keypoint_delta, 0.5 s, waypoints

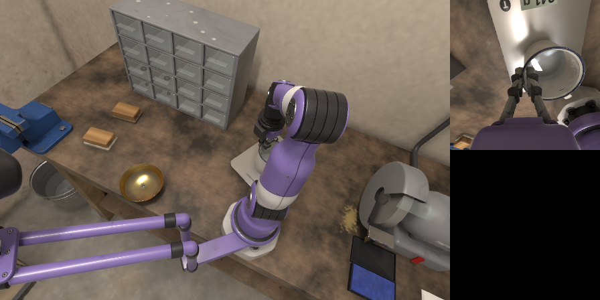R 178 560 419, 9 99 6, 57 0 -82, 4. Camera 1525, 9 82 57, 99 -11 0

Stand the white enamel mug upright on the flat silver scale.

R500501500487500518513500481
